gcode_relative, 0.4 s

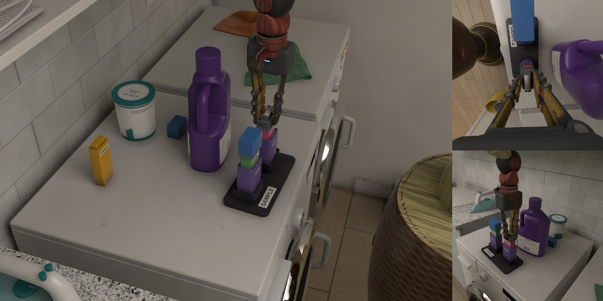R 505 0 161, 0 -1 -100, 98 19 0, 25. Camera 30 858 835, 44 -64 -62, -82 -57 0

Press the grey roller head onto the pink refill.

G91 G1 X0.0 Y0.0 Z0.0 A0.0 B0.0 C0.0 S44.2
